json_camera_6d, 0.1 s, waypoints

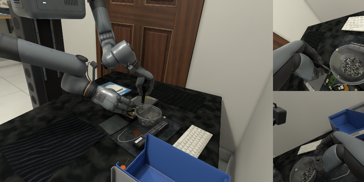R -32 46 647, 69 28 67, 55 39 -73, 8, tips 17 29 123, 25 64 125, 6 44 75, -13 40 67. L 35 8 771, -8 88 47, -92 12 -38, 8, tips 16 -34 123, 25 -58 124, 6 -58 124, -14 -43 56. Base. Camera 960, 7 -90 -44
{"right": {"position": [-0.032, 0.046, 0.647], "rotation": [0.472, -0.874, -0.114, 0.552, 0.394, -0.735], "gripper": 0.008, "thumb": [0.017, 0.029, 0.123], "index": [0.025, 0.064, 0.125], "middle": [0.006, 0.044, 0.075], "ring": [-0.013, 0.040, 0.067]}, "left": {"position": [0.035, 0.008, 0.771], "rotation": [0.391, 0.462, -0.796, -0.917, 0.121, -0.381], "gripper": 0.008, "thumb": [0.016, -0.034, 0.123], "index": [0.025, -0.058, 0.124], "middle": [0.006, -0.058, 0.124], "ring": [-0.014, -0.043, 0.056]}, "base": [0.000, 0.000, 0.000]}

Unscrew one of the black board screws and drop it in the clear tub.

{"right": {"position": [-0.032, 0.046, 0.647], "rotation": [0.465, -0.878, -0.117, 0.559, 0.393, -0.730], "gripper": 0.008, "thumb": [0.017, 0.029, 0.123], "index": [0.025, 0.064, 0.125], "middle": [0.006, 0.044, 0.074], "ring": [-0.013, 0.040, 0.066]}, "left": {"position": [0.037, 0.004, 0.769], "rotation": [0.382, 0.470, -0.796, -0.920, 0.114, -0.375], "gripper": 0.000, "thumb": [0.022, -0.071, 0.105], "index": [0.023, -0.038, 0.115], "middle": [0.006, -0.040, 0.113], "ring": [-0.013, -0.042, 0.057]}, "base": [0.000, 0.000, 0.000]}
